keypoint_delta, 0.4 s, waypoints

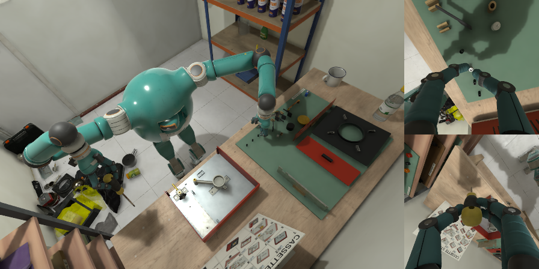R -424 674 269, 19 94 -28, 4 28 96, 22, tips 0 -21 144, 12 17 146, -12 20 146. L 179 916 589, 0 100 3, 28 3 -96, 35, tips 0 10 145, 12 -12 147, -12 -74 147. Base. Camera 972, -11 83 54, 99 13 0

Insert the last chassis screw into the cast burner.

R500500500501504514499495486t500535481i500469483m500467482 L500497500499500504501500496t500498500i500501500m500500500 B500500500
